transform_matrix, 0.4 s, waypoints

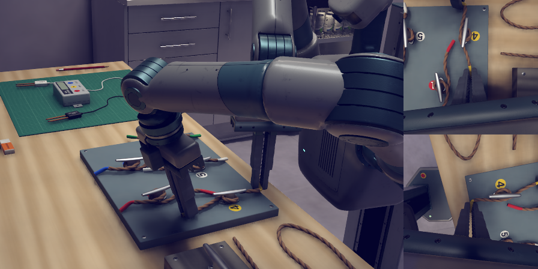R 335 131 34, 1 1 -100, 99 -16 1, 6. L 499 192 32, -30 -10 -95, -32 95 0, 6. Camera 744 996 553, -28 -87 -41, -96 29 5
right matrix: 0.157 0.988 0.008 0.335 0.988 -0.157 0.007 0.131 0.008 0.007 -1.000 0.034; gripper: 0.006
left matrix: -0.900 -0.316 -0.300 0.499 -0.300 0.949 -0.099 0.192 0.316 0.001 -0.949 0.032; gripper: 0.006

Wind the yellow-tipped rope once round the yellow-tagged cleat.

right matrix: 0.155 0.988 -0.001 0.335 0.988 -0.155 0.006 0.132 0.005 -0.002 -1.000 0.034; gripper: 0.045
left matrix: -0.901 -0.316 -0.297 0.499 -0.300 0.949 -0.101 0.192 0.314 -0.002 -0.949 0.032; gripper: 0.032
